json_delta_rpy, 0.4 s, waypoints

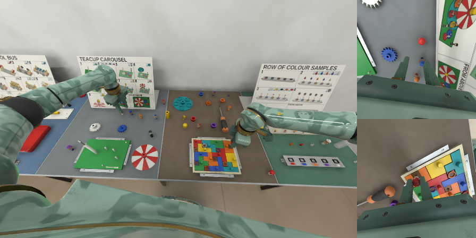R 427 -198 58, 0 -1 -100, -99 12 0, 18. L 521 409 76, -2 1 -100, 98 -20 -2, 36. Base. Camera 132 14 584, 59 11 -80, 19 -98 0

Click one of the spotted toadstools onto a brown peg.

{"right": {"position": {"x": 0.2, "y": -0.2, "z": 0.6}, "grip": 0.00}, "left": {"position": {"x": 14.0, "y": 38.4, "z": -18.3}, "rotation": {"roll": 0.4, "pitch": -0.6, "yaw": 9.4}}}
